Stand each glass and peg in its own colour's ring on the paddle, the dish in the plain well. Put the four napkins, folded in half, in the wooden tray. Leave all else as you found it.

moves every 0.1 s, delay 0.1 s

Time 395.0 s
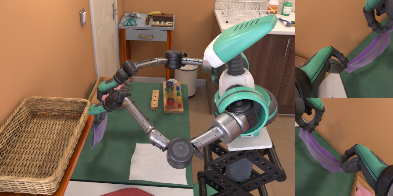C531 R451704574486599502402486487000t516538624i523551624m508547625r490543556l478542551e538674638 L447704530486599501594513469000t514456623i525449625m506444623r490457556l478458551e532688464

R498496530500500503500 L498497530500500503500
R497498530501500503500 L497497529500500503500
R497499530501500502500 L497498529501500503500
R498498529500500502500 L498499530501500503500
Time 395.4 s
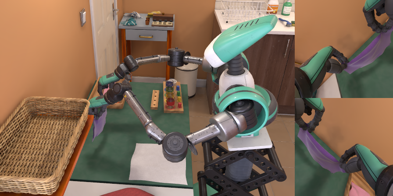C531 R450703586482598502402483487000t516538624i523551624m508547625r490543556l478542551e542674646 L445703543483598501594517469000t514456623i525449625m506444623r490457556l478458551e529688472

R497498530500500503500 L498499530500500503500
R497498530500500503500 L497498530500500503500
R498498530500500503500e513498516 L497498529500500503500
R498498529500500503500 L498498529501500503500
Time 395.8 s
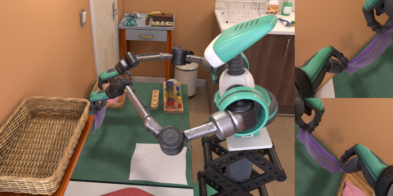C531 R448702598479598502403479487000t516538624i523551624m508547625r490543556l478542551e547675653 L444702555479598501593520469000t514456623i525449625m506444623r490457556l478458551e526688481

R497498529501500503500 L498498529501500503500
R497499528501500502500 L498499528500500503500
R498498526500500502500 L498499526500500503500
R498498524500500502500 L498499523500500503500e497494517
